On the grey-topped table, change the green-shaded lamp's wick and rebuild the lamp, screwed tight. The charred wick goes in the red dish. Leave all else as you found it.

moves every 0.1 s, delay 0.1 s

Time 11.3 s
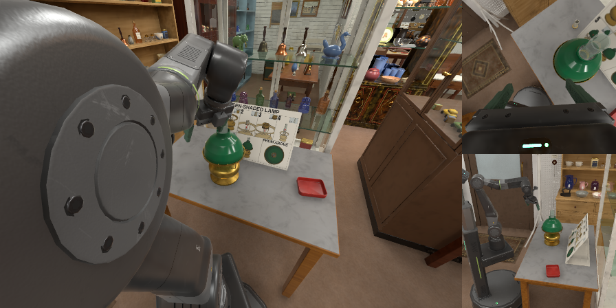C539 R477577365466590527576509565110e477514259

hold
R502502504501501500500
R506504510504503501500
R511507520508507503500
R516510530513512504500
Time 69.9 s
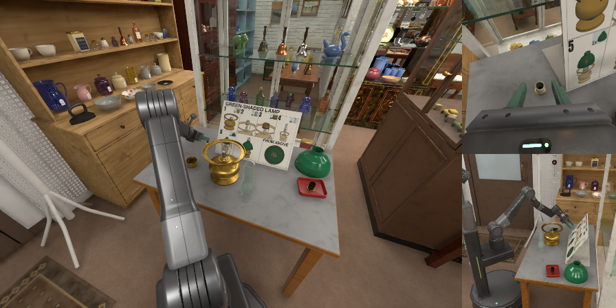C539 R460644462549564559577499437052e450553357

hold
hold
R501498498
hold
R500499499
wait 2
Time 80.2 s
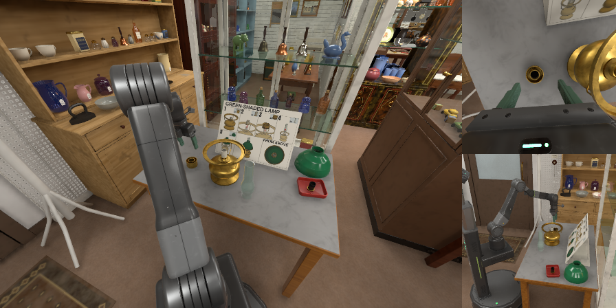C539 R447634423511599505590492457078e454533336

R499530500496495508500
R499521500498497504500
R499513500499499502500
R500506499500499501500
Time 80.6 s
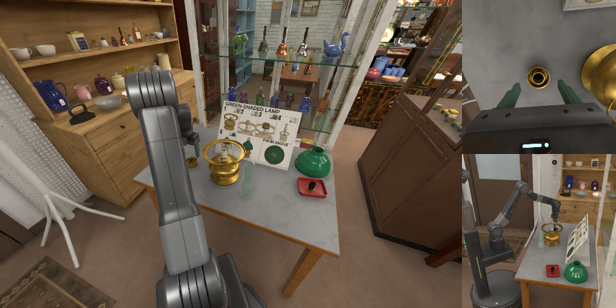C539 R446646423501600500593499464078e455539344

hold
hold
hold
R500505499
R499512500
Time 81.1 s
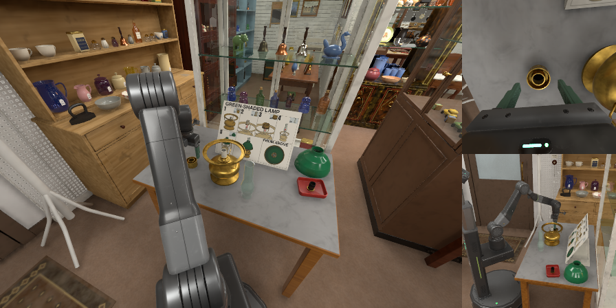C539 R446647423500600500593500464078e455539345

R499520500
R500523500
R500522500
R500518499
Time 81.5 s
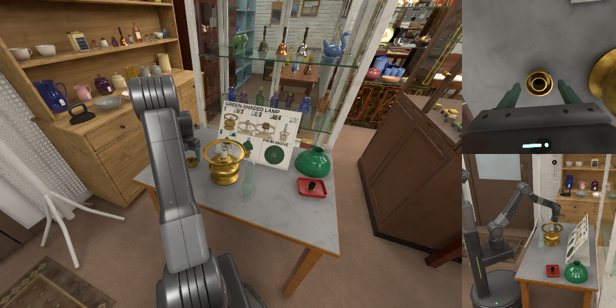C539 R446655423500600500593500464078e454543348

R500512499
R500508499
hold
hold
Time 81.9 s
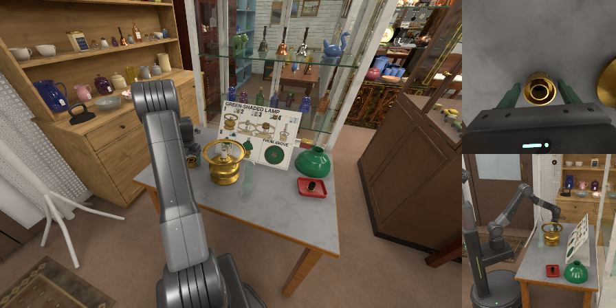C539 R446661423500600500593500464078e453545351

hold
R500500499500501500469
hold
hold
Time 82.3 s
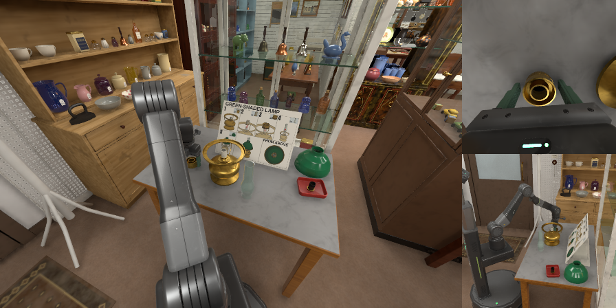C539 R446662423500600500593500464078e453545351

hold
hold
hold
hold
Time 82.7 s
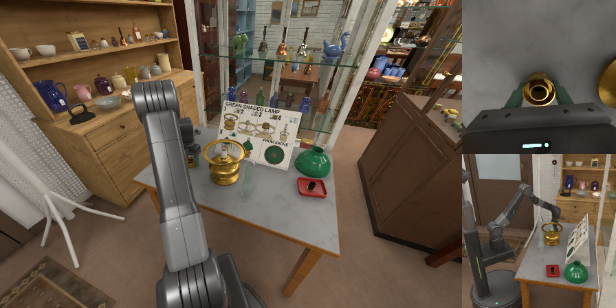C539 R446662423500600500593500463057e453545351

hold
R500496500
R500491500
R501484499
R501479499
R500480499
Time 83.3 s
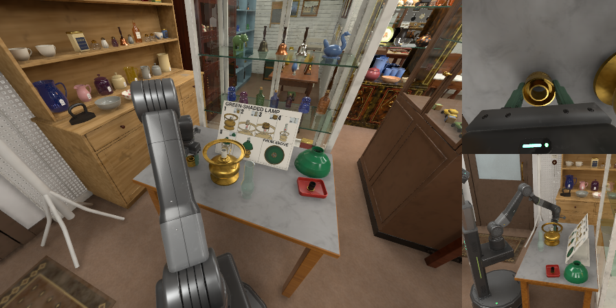C539 R446658423500600500593500463057e454544350

R500485499
R500490500
hold
hold
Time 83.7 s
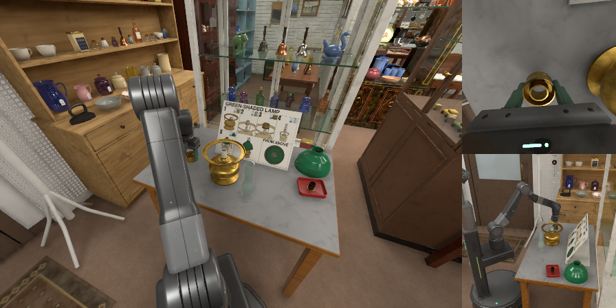C539 R446652423500600500593500463057e455541347

hold
hold
R501491498
R502482498
R503469498
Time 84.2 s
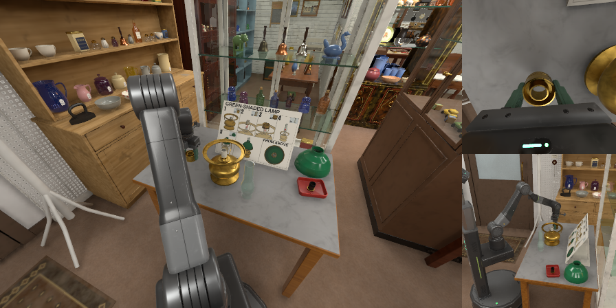C539 R446649423500600500593500463057e455541346

R504459497500499500500
R508449495
R512443494500499500500
R518446491500498500500
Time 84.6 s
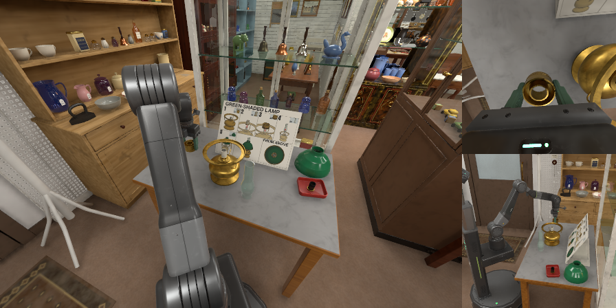C539 R449630422500600500593500465057e458534339

R525454487500497500500
R535464483499497500500
R544472479499497500500
R548482478500498500500
